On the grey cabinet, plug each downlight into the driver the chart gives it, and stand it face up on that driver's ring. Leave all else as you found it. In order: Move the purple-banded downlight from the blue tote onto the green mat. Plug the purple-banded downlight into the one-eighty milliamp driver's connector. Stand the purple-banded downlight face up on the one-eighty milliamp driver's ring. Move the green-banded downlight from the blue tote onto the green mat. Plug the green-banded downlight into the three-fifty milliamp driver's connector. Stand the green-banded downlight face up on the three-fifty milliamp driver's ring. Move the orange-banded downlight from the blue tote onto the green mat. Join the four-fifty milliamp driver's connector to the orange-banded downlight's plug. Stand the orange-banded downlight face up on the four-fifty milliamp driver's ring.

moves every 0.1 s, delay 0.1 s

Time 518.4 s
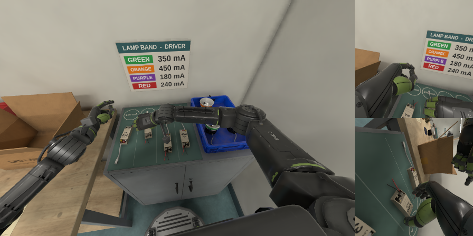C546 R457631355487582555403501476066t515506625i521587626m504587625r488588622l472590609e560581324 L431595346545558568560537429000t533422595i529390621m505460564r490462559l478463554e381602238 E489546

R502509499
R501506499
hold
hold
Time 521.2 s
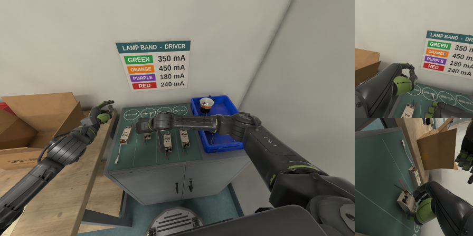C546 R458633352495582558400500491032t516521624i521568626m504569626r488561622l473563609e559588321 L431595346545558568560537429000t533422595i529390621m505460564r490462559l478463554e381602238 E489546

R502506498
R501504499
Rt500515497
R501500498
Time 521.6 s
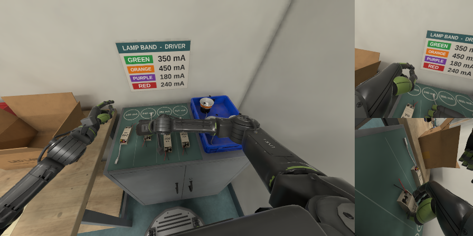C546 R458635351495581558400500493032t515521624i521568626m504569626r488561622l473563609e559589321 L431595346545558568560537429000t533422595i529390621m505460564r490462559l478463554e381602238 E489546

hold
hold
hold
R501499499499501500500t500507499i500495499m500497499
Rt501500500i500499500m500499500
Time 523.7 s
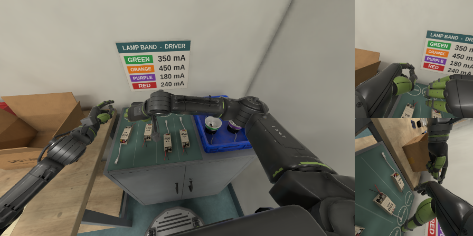C546 R458605347496582557400500493096t515490624i521604625m503604625r487604621l472603603e559572326 L431595346545558568560536429000t533422595i529390621m505460564r490462559l478463554e381602238 E489546

R502498499 L502498499
R507497500499501501500 L507497500501501502500
R514495502497502501500 L515496501502503504500
R525492503493504502500 L526494502503505507500
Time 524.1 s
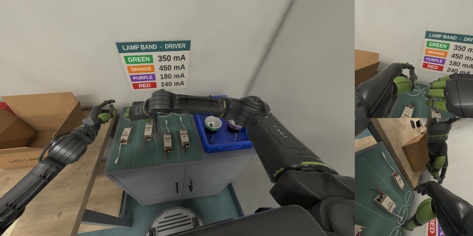C546 R462604348496584554400499495096t515490624i521604625m503604625r487604621l472603603e562572326 L435594347545558568556540428000t533422595i529390621m505460564r490462559l478463554e382603240 E489546

R535489505490505504500 L535491503505507510500
R543487506488506505500 L544490504506509512500
R549486507486508505500 L550490505506510514500e518505532
R551487507485509505500 L552489505507510515500e520502535
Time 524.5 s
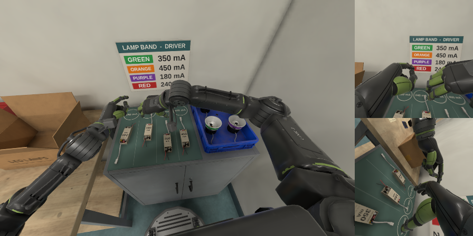C546 R478600350495591540400493505096t515490624i521604625m503604625r487604621l472603603e578571322 L451591349543561567540553425000t533422595i529390621m505460564r490462559l478463554e388607251 E489546

R552489507485508505500 L551489505507510515500e522501536
R552493507486508505500 L551490505507511514500e523500536
R553495508485509505500 L551489505507511514500e524497535
R552498508485508505500 L545490504506510513500e522495531
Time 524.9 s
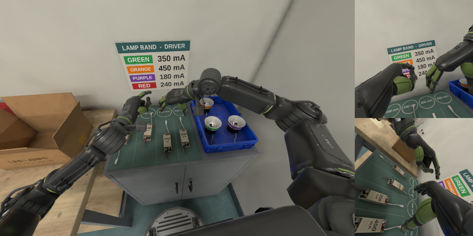C546 R500597353492598520403488520096t515490624i521604625m503604625r487604621l472603603e596570314 L473587352539563566515567427000t533422595i529390621m505460564r490462559l478463554e398607267 E489546

R552499508485508505500 L538491503505508511500e519493526
R552499508485509505500 L527494502504506507500e513494519
R552498507485509505500 L516495501503504504500
R552500506485508505500 L507498499501502502500
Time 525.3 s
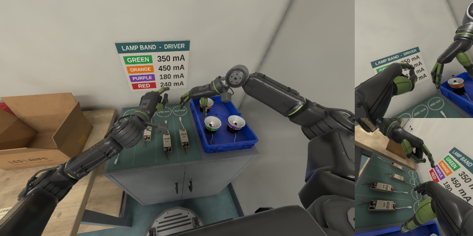C546 R525596356484599497408486537096t515490624i521604625m503604625r487604621l472603603e608569303 L486584354537565567499572431000t533422595i529390621m505460564r490462559l478463554e404604276 E489546

R551499507485508505500
R551500507485508505500
R551501507485508505500
R552502507485508505500
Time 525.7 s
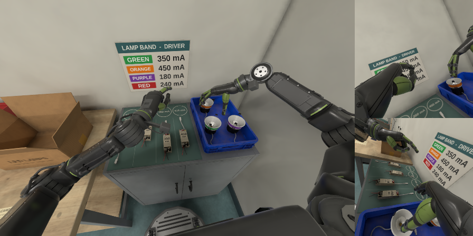C546 R545597359476595479413488549096t515490624i521604625m503604625r487604621l472603603e615569296 L486585354537565566499572430000t533422595i529390621m505460564r490462559l478463554e404604276 E489546

R552502507485508505500e505496493
R552504506485508504500
R551505506486508504500
R545505505487507504500
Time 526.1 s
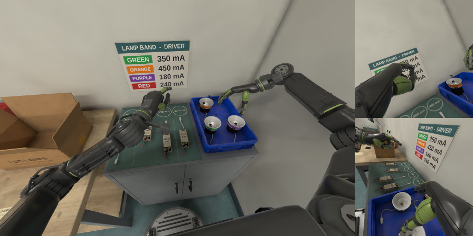C546 R567599362465586463421494561096t515490624i521604625m503604625r487604621l472603603e616568294 L486585354538565566499572430000t533422595i529390621m505460564r490462559l478463554e404604276 E489546

R537504504489506503500
R526502503492504502500
R516501502495503501500
R507499500
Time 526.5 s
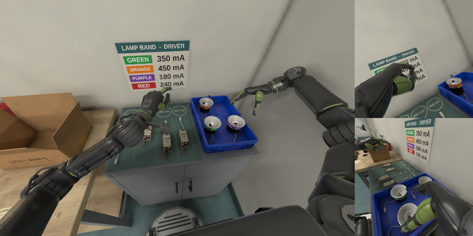C546 R580600364458579455426499567096t515490624i521604625m503604625r487604621l472603603e613569297 L486585354538565566499572430000t533422595i529390621m505460564r490462559l478463554e404604276 E489546

hold
hold
R499499498500500500500
hold
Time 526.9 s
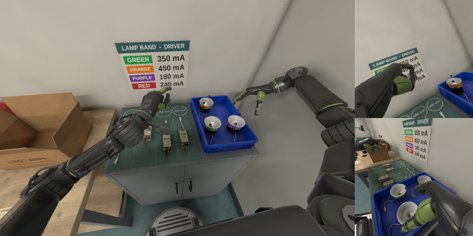C546 R580600364459579455426500567096t515490624i521604625m503604625r487604621l472603603e613568297 L486585354538565566499572430000t533422595i529390621m505460564r490462559l478463554e404604276 E489546

hold
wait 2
R497498498
R496498498 L498499498
hold
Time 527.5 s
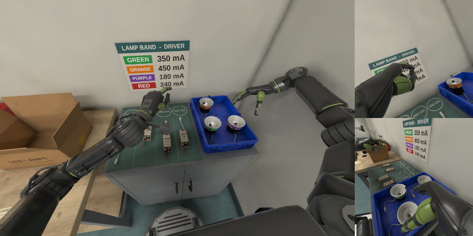C546 R580600364459579455426500567096t515490624i521604625m503604625r487604621l472603603e613569297 L486585354538565566499572430000t533422595i529390621m505460564r490462559l478463554e403604276 E489546

hold
hold
R498504497
R497511496
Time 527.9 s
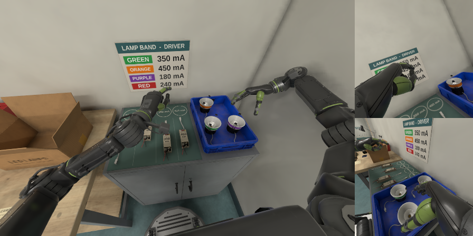C546 R579602363459579455426500567096t515490624i521604625m503604625r487604621l472603603e614569297 L486585354538565566499572430000t533422595i529390621m505460564r490462559l478463554e403604276 E489546

R496519494
R494526493
R494528493
R496527494
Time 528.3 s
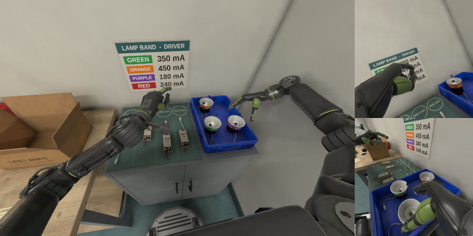C546 R577611362459579454426500567096t515490624i521604625m503604625r487604621l472603603e615573295 L486585354538565566499572430000t533422595i529390621m505460564r490462559l478463554e403604276 E489546

R497524495500500500500
R498520497e497505503
R499513498 L499499499
R499507499
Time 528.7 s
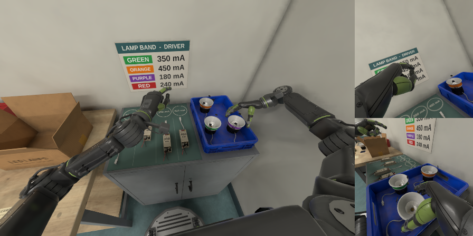C546 R577621361458579454426500567096t515490624i521604625m503604625r487604621l472603603e614575294 L486585354538565566499572430000t533422595i529390621m505460564r490462559l478463554e403604276 E489546

hold
hold
Rt500508501i500493501m501494500r500494500l500496502
Rt500514501i500485501m501488500r500487500l500491504
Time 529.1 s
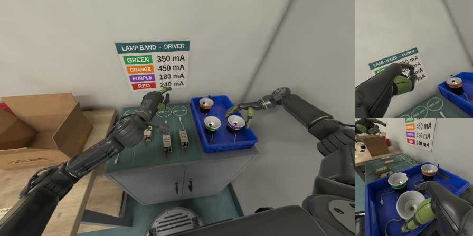C546 R577622361458579454426500567095t515492624i521602625m504603625r487603621l472602604e614576294 L486585354538565566499572430000t533422595i529390621m505460564r490462559l478463554e403604276 E489546

Rm500488500r500488500l500490505
R499499498t500509500i500490500m500488500r500488500l500489503
Rt500499500i500501500m500501500r500496500l500498501
Rt500505501i500498501m500502500
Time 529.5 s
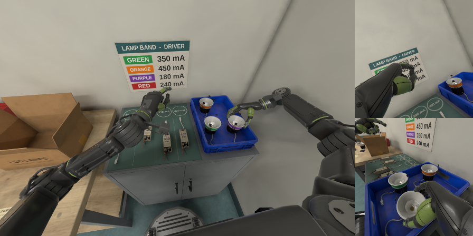C546 R577622360458579454426500567073t515502625i521591625m504589625r488588621l473588609e614576294 L486585354538565566499572430000t533422595i529390621m505460564r490462559l478463554e403604276 E489546

Rt501512501i500495501m500501500
Rt501517500i500491500m500497499
Rt501514500m500497500
Rt501514500i500488500m500497500r500498500l500498500
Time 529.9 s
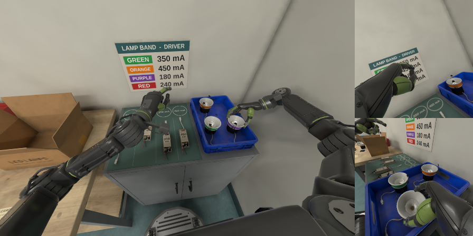C546 R577622360459579454426500567070t515506625i521592625m504590625r487588621l473590609e614576294 L486585354538565566499572430000t533422595i529390621m505460564r490462559l478463554e403604276 E489546

Rt501514499i500486500m500496500r500497500l500497500
Rm500496500
hold
hold
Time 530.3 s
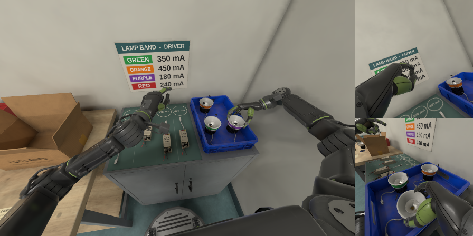C546 R577622360458579454426500567069t514505624i521590625m504588625r488586621l473584611e614576294 L486585354538565566499572430000t533422595i529390621m505460564r490462559l478463554e403604276 E489546

hold
Rt502516500i499489501l499503499
hold
R499497499
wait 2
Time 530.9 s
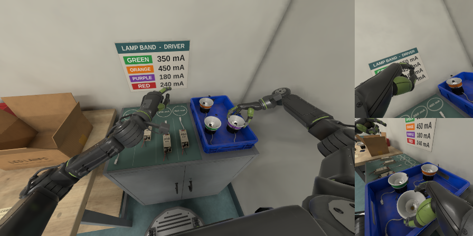C546 R577622360458579454426500567069t515506625i521591625m504588625r488586621l473583611e614575294 L486585354538565566499572430000t533422595i529390621m505460564r490462559l478463554e403604275 E489546

hold
R499492499
R499485499
R500475498
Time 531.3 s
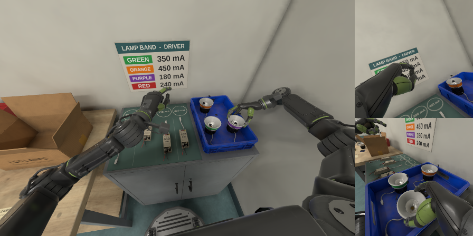C546 R577620361458579454426500567069t515506625i521591625m504588625r488586621l473583611e614575294 L486585354538565566499572430000t533422595i529390621m505460564r490462559l478463554e403604275 E489546

R499467498
R498459497
R496455494
R493456488
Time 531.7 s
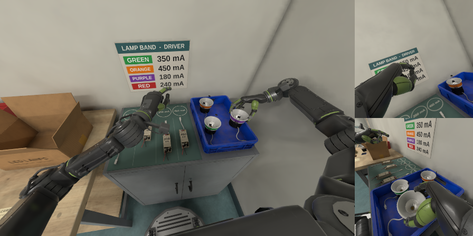C546 R576606360459579454426500567069t515506625i521591625m504588625r488586621l473583611e616570293 L486585354538565566499572430000t533422595i529390621m505460564r490462559l478463554e403604275 E489546

R489461482
R485465475
R482469470
R482474470
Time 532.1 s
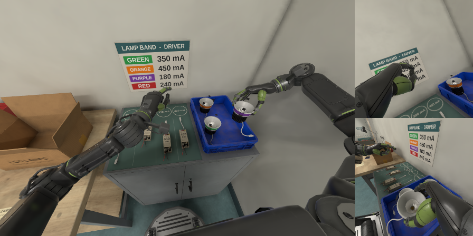C546 R572590352459579455426500567069t515506625i521591625m504588625r488586621l473584611e622565285 L486585354538565566499572430000t533422595i529390621m505460564r490462559l478463554e403604275 E489546

R484478473
R488484480t503515500i499487501
R492489488
R496494494
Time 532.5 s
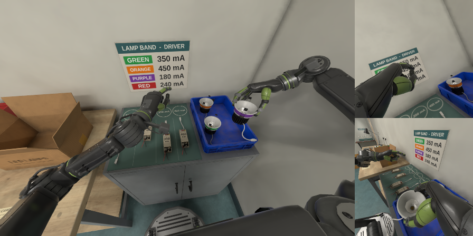C546 R566582342459579454426500567069t515506625i521591625m504588625r488586621l473584611e625561279 L486585354538565566499572430000t533422595i529390621m505460564r490462559l478463554e403604276 E489546

hold
hold
hold
hold
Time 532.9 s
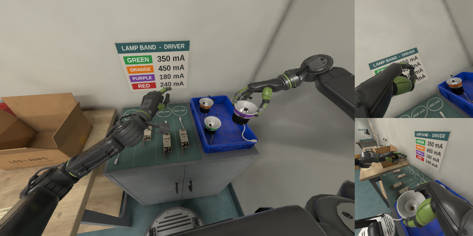C546 R566581341459579454426500567069t516505625i520591625m504588625r488586621l473584611e625561279 L486585354538565566499572430000t533422595i529390621m505460564r490462559l478463554e403604276 E489546

Rt501516499i500487500 B500500501
B502501508
B504503522
B507506538
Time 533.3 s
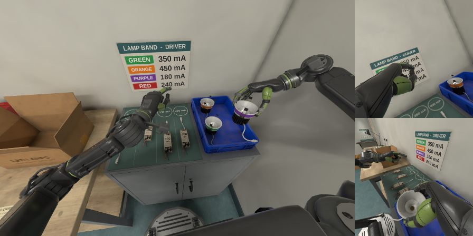C546 R565581342459579454426500567069t516505624i521590625m504587625r488586621l473584611e625561277 L485585354537565566499572430000t533422595i529390621m505460564r490462559l478463554e403604277 E489546

B510508551
B512510562
B513511568
B513511571
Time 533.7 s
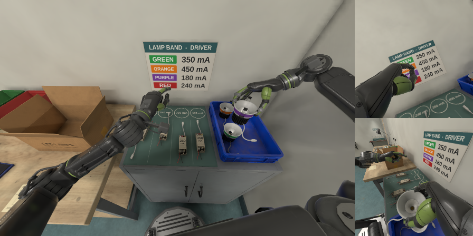C546 R565581341459579454426500567069t516505624i521590625m504587625r488586621l473584611e625561279 L485585354537565566499572430000t533422595i529390621m505460564r490462559l478463554e403604275 E489546

B513511570
B512511566
B511509557
Rt500516500 B508507545
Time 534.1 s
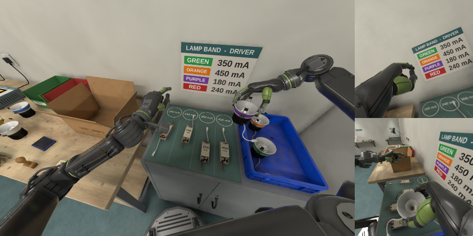C546 R566581341459579454426500567069t516505624i521590625m504587625r488586621l473585611e626561278 L486585354538565566499572430000t533422595i529390621m505460564r490462559l478463554e404604275 E489546

B506505531
B503502515
hold
hold
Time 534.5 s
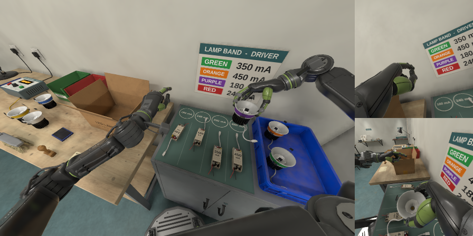C546 R566581341459579454426500567069t514505624i521590625m504587625r488586621l473585610e626561278 L486585354538565566499572430000t533422595i529390621m505460564r490462559l478463554e404604276 E489546

hold
hold
Rt503516500m501498499
hold
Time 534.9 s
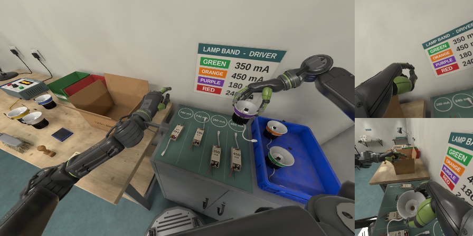C546 R565581341459579454426500567069t514505624i521590625m504587625r488586621l473585610e625561279 L486585354538565566499572430000t533422595i529390621m505460564r490462559l478463554e403604276 E489546

hold
hold
hold
L499499499 E499500
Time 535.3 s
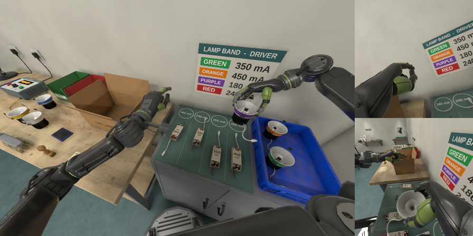C546 R566581341459579454426500567069t515505624i521590625m504587625r488586621l473585610e625561279 L486585354538565566499572430000t533422595i529390621m505460564r490462559l478463554e403604276 E489546

E486500
E459501
E425502
E399503
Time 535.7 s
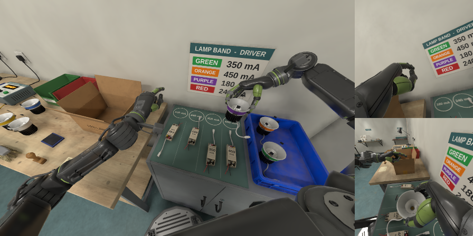C546 R543581352469579447414500551069t515505624i521590625m504587625r488586621l473585610e614561302 L462585349524565572513572432000t533422595i529390621m505460564r490462559l478463554e397604256 E478546

E390503
E400502
E429502
hold
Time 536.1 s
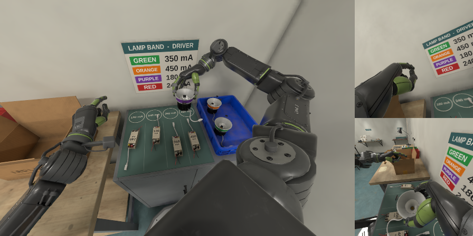C547 R494581360492579439401500514069t515505624i521590625m504587625r488586621l473586610e578561341 L420585326494565576538572442000t533422595i529390621m505460564r490462559l478463554e396604214 E455547

hold
hold
hold
hold
hold
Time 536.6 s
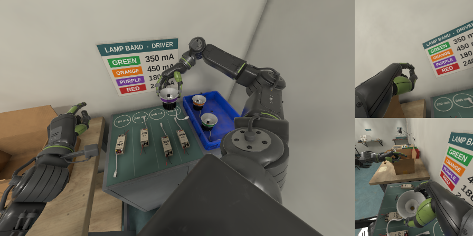C547 R489581359494579439401500510069t515505624i521590625m504587625r488586621l473586610e574561344 L417585323491565576540572443000t533422595i529390621m505460564r490462559l478463554e397604211 E453547

hold
R499499500500502500500
R499500501500505500500
R499503503500509500500
R498506505500512500500
R497508507500515500500
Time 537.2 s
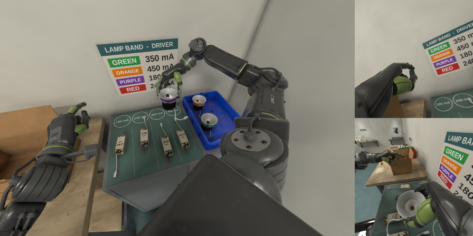C547 R488583361486579440403500522069t515505624i521590625m504587625r488586621l473586610e577560342 L417585323491565576540572443000t533422595i529390621m505460564r490462559l478463554e397604211 E453547

R497508508501518500500
R496508508501519500500
R496508508500519501500
R496507508500518501500
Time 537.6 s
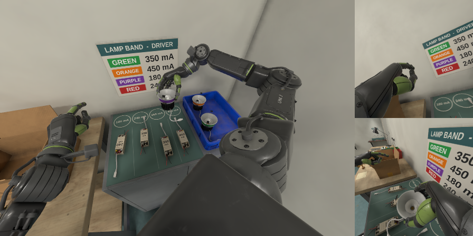C547 R486587365473579445411500545069t515505624i521590625m504587625r488586621l473586610e583557338 L417585323491565576540572443000t533422595i529390621m505460564r490462559l478463554e397604211 E453547

R496505508501518500500
R496505508501519500500
R496505508500519500500
R496505507500519500500
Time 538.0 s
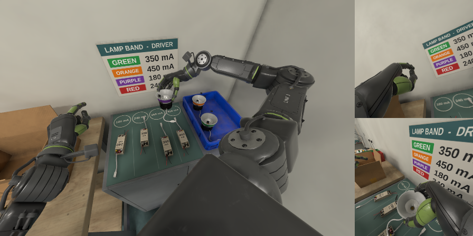C547 R484590370458579455427500568069t515505624i521590625m504587625r488586621l473586610e587554335 L417585323491565576540572443000t533422595i529390621m505460564r490462559l478463554e397604211 E453547

R496505507500518500500
R496505508500518500500
R495505507500519500500
R495505507500519501500
